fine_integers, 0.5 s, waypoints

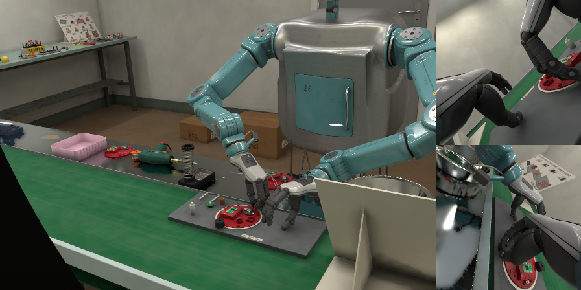R 514 -6 33, 1 4 -100, 40 92 4, 16, tips 13 29 124, 23 60 125, 6 60 125. L 590 108 45, 60 -13 -79, -77 17 -61, 56, tips 16 -12 123, 24 -84 125, 7 -84 126. Base. Camera 1399 627 624, -71 -61 -36, -63 77 -6
51373,-553,3308,6356,30752,579,1561,1295,2925,12373,2316,6018,12476,606,5955,12450,59025,10818,4510,-16528,20615,-7068,5644,1561,-1236,12262,2398,-8387,12534,666,-8372,12555,0,0,0

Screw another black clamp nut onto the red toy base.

51528,-500,3219,14347,27834,658,90,1605,4721,11804,2167,5080,12135,573,5138,12070,59091,10732,3732,-16537,20576,-7096,6254,1860,-660,12325,2400,-8455,12533,670,-8370,12560,0,0,0
